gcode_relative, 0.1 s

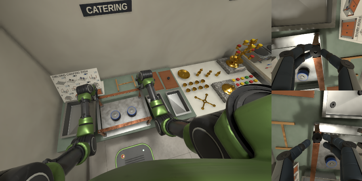R 624 -195 225, 0 0 -100, -98 -20 0, 30, tips 0 -24 145, 12 23 146, -12 23 146. L 623 204 200, -1 0 -100, 97 -22 -1, 18, tips 0 17 144, 12 -19 146, -12 -18 146. Base. Camera 103 -17 1026, 51 -13 -85, -25 -97 0

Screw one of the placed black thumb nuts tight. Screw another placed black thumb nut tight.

T2 G91 G1 X-0.1 Y-0.3 Z-0.4 A-0.3 B-0.1 C-7.8 S3.3
